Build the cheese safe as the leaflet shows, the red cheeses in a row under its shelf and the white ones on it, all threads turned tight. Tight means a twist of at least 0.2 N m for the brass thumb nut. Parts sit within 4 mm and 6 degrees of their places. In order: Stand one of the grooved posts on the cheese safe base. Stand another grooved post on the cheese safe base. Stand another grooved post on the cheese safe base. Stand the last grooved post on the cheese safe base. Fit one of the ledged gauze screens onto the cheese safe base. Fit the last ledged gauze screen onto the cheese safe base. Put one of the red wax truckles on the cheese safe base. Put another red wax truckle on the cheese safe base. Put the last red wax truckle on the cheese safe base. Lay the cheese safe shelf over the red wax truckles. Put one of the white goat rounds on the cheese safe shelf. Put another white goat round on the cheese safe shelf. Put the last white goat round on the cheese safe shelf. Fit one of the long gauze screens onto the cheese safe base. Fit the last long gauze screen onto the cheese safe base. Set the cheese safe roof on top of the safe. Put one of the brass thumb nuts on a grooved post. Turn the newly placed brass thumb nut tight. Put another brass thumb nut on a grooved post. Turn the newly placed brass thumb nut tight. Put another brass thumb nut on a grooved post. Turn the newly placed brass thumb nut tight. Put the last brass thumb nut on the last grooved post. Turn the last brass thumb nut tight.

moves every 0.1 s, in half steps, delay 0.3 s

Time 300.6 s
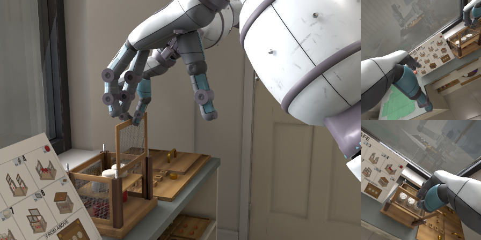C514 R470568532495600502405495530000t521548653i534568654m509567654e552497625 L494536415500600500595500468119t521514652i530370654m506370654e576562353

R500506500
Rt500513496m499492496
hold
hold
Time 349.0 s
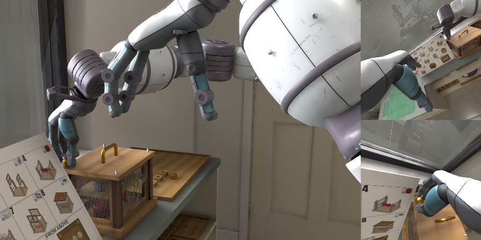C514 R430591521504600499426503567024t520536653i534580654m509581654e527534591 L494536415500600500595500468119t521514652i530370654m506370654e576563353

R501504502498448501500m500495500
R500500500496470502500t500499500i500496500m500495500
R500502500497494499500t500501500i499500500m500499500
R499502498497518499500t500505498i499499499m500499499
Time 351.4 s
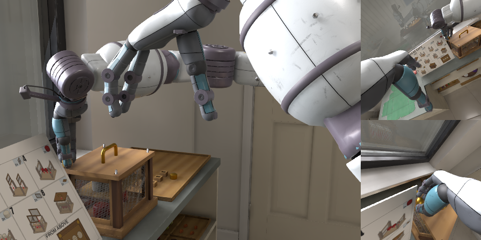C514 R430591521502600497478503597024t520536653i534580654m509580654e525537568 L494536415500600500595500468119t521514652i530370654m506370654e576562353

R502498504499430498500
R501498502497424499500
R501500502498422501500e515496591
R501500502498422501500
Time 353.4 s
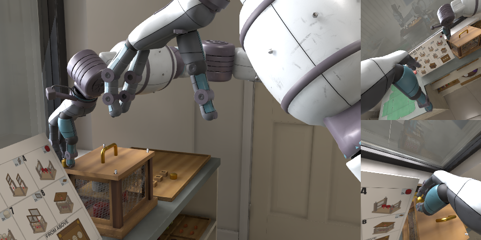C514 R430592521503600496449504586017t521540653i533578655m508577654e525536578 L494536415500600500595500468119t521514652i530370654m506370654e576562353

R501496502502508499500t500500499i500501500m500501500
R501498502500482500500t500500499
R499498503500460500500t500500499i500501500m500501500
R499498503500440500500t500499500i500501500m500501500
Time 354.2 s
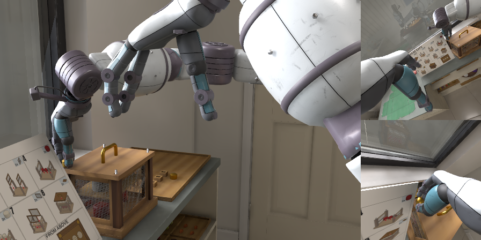C514 R430591521503600498447503585021t521537653i534580655m508579655e526535582 L494536415500600500595500468119t521514652i530370654m506370654e576563353

R500502500497424499500t500502500i500497499m501499500
R501502502498434501500t501505500i500494500m501495500e518508566
R501504502498448501500i500494500
R500500500496472502500t500501500i500495500m500495500
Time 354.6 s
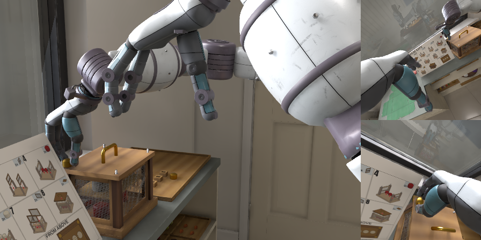C514 R430591521505600500410504543027t521535653i534582655m508582655e529535599 L494536415500600500595500468119t521514652i530370654m506370654e576563353

R500502500496494500500t500499500i500500499m500495500
R500500500497518499500t500503499i500497499m500499499
R499502498500538500500t500508498i499496499m500499499
R499502498500558500500t501511497i499495499m499498498e486486450
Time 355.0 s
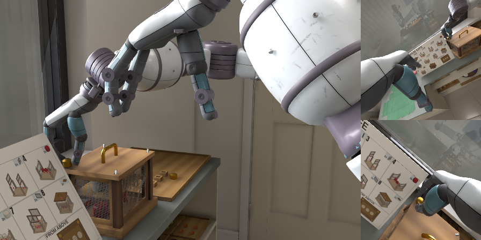C514 R430592522504600501401504514020t522537653i534577655m509578655e531536605 L494536415500600500595500468119t521514652i530370654m506370654e576562353

R499500498502572499500i499495499
R499500498502578499500m499496499
R499500498502578499500m500497499e484494414
R500500500502578499500
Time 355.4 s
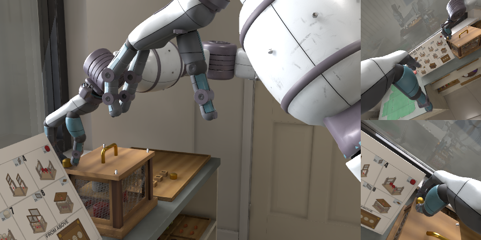C514 R430592522504600498408505538018t520538653i534576655m509577654e529535600 L494536415500600500595500468119t521514652i530370654m506370654e576562353

R502500499504576498500
R501500497504566498500
R501500497503552501500t502507499i499496499m500498499
R500498500503530501500t501502500i500499500m500499500
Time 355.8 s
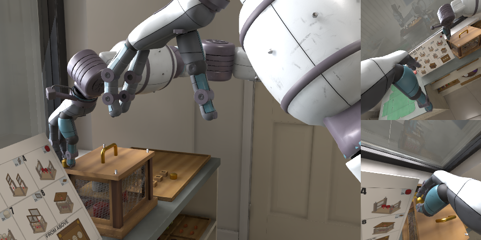C514 R430592521503600496443505582017t520539653i534576655m509576654e526535582 L494536415500600500595500468119t521514652i530370654m506370654e576562353

R501496502502510499500t500499500i500501500m500501500
R500498500
Rt500499500i500501500
Ri500501500m500501500
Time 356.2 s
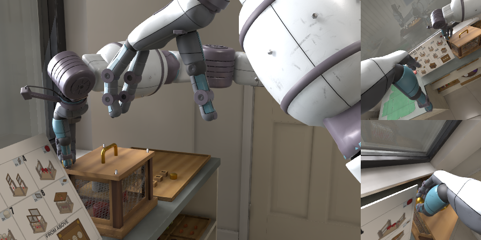C514 R430592521502600497478504597019t520538653i534577655m509577654e525537568 L494536415500600500595500468119t521514652i530370654m506370654e576562353

Rt500498500i500503500m500503500
Rm500503500
hold
R500500500500492500500t501500500i500502500m500502500
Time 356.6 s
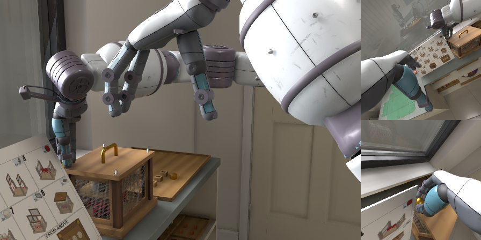C514 R430591521502600497478503597021t520536653i534578655m509578654e525537568 L494536415500600500595500468119t521514652i530370654m506370654e576562353

R500498500500474500500t501500500e501488534
R500498500500454500500
R501498502500438500500t501499500
R499498503498428501500e511490591
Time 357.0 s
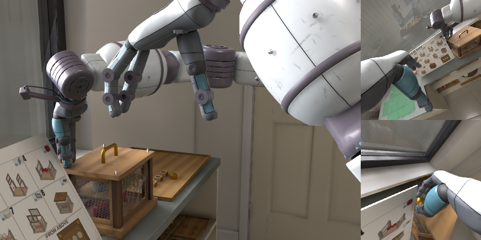C514 R430591521502600497473503596026t520535653i534581655m509581654e525536571 L494536415500600500595500468119t521514652i530370654m506370654e576562353

R501500502497424499500
R501500502497422499500e517498590
R501502502497422499500
R501500502498428501500t500502500i500496499m500498500
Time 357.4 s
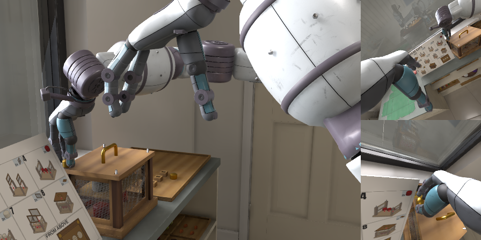C514 R430591521503600499438503578027t521534653i534582655m509582654e526535583 L494536415500600500595500468119t521514652i530370654m506370654e576562353

R500502500496438502500t500504500i500494499m500495500e515510559
R498502501496456502500t500504500
R498500501498478501500t500504500i499496500m500495500
R500502500497500499500t500499500i499501500m500495500
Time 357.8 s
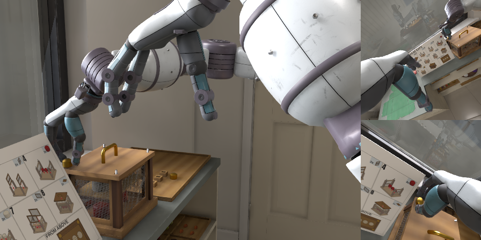C514 R430592521505600501404504528025t521535653i534580655m509581654e530536602 L494536415500600500595500468119t521514652i530370654m506370654e576562353

R499502498497524499500m500499500
R499502498500546500500t500504499i500499500
R501500497500564500500t501509498i500497499m500499498e486486445
R501500497502574499500t501511497i500495499m500497498
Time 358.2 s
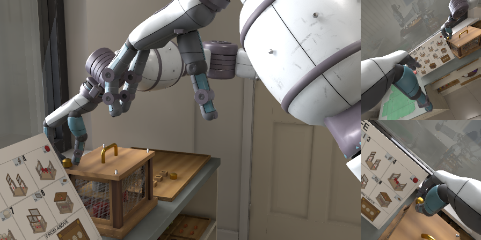C514 R430592521504600500402504517020t521536653i533577654m509576655e530536604 L494536415500600500595500468119t521514652i530370654m506370654e576562353

R499500498502578499500t502509498m500496498
R499500498502578499500e483500412
R500498500502578499500
R500498500504574498500i499496499
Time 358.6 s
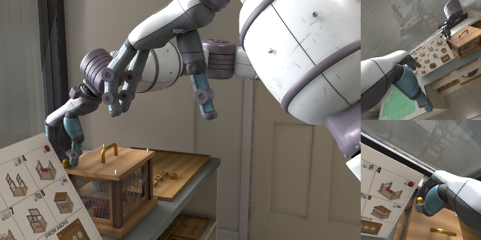C514 R430592521504600497420505560017t521539653i534577654m509576654e527535590 L494536415500600500595500468119t521514652i530370654m506370654e576562353

R499500498504562498500
R501498497503546501500t501505499i499497499m500498499
R502496499503524501500t500501500i500499500m500499500
R501496502502500499500t500499500i500501500m500501500e500490494
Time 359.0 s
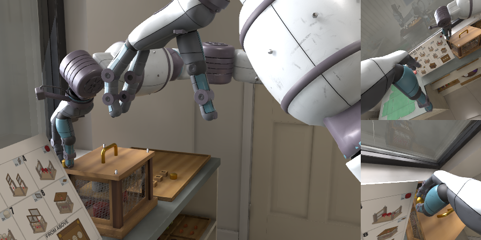C514 R430592521503600496463505593017t521538653i534577654m509576654e525537572 L494536415500600500595500468119t521514652i530370654m506370654e576562353

R500496500502476499500
R500496500500454500500t500499500i500501500m500501500
R501496502500436500500t500499500i500501500m500501500
R499498503498428501500t500498500i500502500m500503500e512490592
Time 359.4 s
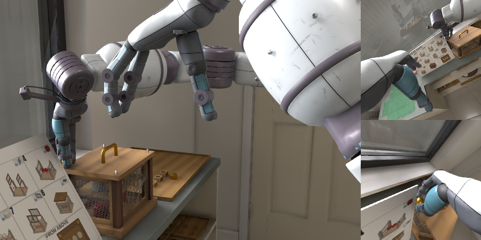C514 R430592521503600497474504596020t521537653i534578655m509577654e525536570 L494536415500600500595500468119t521514652i530370654m506370654e576562353

R501500502498424501500
R501500502498422501500i500502500e517496590
R500502500497422499500m500501500
R500500500497428499500t501503500i499497500m500498500
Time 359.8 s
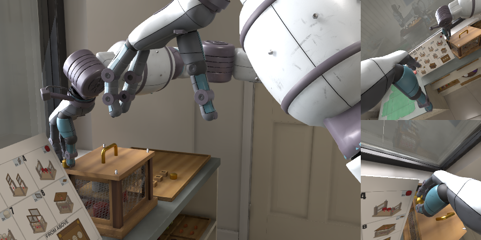C514 R430591521504600499433504574023t521536653i534579655m509579654e527534588 L494536415500600500595500468119t521514652i530370654m506370654e576562353

R501504502498440501500t501505500i499495500m500496500e514510557
R499504503498456501500
R498502501497476499500t500499500i500499500m500496500
R500502500497500499500t500501500i500499500m500501500
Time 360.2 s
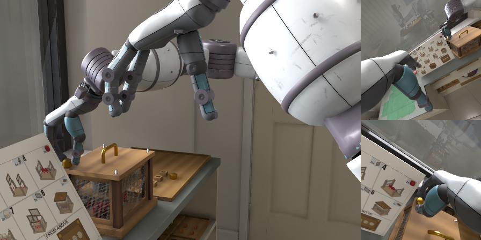C514 R430591521505600501404504528023t521536653i534579655m509580654e530536602 L494536415500600500595500468119t521514652i530370654m506370654e576563353

R500502500498526501500t500505499i500497499m500499500
R499502498498546501500t501509498i500495499m500499499
R499500498500562500500t501510497i499495498m500496498e487486447
R499500498502574499500t502509498
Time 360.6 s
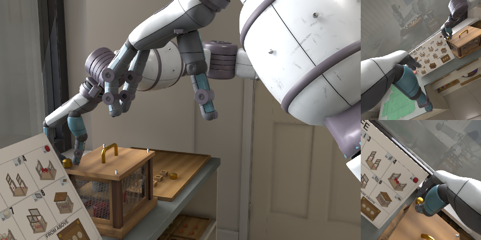C514 R430592521505600501401505515020t521536653i534578655m509577654e531536604 L494536415500600500595500468119t521514652i530370654m506370654e576562353

R499500498502578499500i499495499
R499500498502578499500e483502410
R500500500502578499500
R500500500502574499500
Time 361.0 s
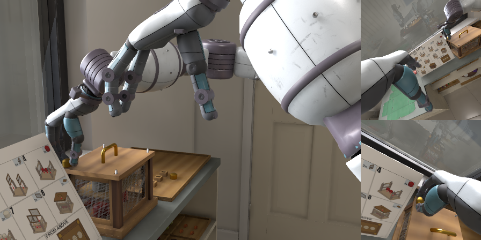C514 R430592521504600498420505560017t521539653i534577654m509577654e527535590 L494536415500600500595500468119t521514652i530370654m506370654e576562353

R501500497504562498500e495502413
R501500497504544498500t501505499i499497499m500498500
R500498500503522501500t500501500i500499500m500499500
Rt500499500i500501500m500501500
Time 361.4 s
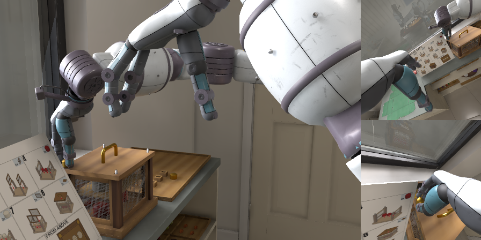C514 R430592521503600496458505591017t521539653i534576655m509577654e525537576 L494536415500600500595500468119t521514652i530370654m506370654e576562353

R500498500502502499500
R500498500t501499500i500501500m500501500
R499500498500500500500i500502500m500502500
Rt500497500i500504500m500503500
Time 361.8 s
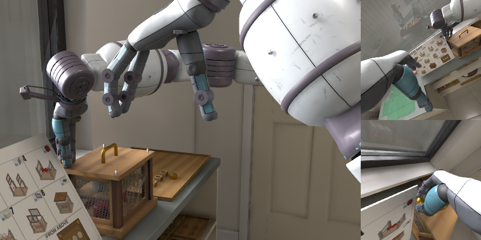C514 R430592521502600497477504597020t520537653i534577655m509577654e525537567 L494536415500600500595500468119t521514652i530370654m506370654e576562353

Ri500503500
Rt500498500
R500498500500486500500i500501500
R500498500500466500500t501500500
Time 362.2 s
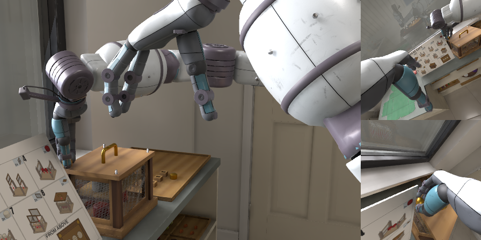C514 R430592521502600497478504597024t520535653i534580655m509580654e525537567 L494536415500600500595500468119t521514652i530370654m506370654e576562353

R501498502500446500500
R501500502500432500500m500501501
R501500502498426501500e511490591
R501500502497424499500m500501500
